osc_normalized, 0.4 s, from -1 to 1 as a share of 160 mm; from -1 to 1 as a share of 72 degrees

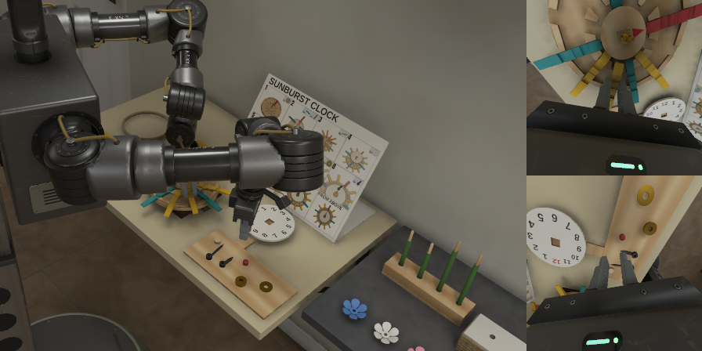R 452 -200 97, 0 0 -100, -64 -77 0, 21. L 389 12 69, 12 -1 -99, 98 -16 12, 13. Base. Camera -76 -1122 1138, 40 66 -63, 89 -44 10

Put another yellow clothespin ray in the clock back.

[0.000, 0.000, 0.000, 0.000, 0.000, 0.000, 0.62, 0.001, -0.001, -0.027, 0.000, 0.000, 0.000, 0.86, 0.000, 0.000, 0.000]
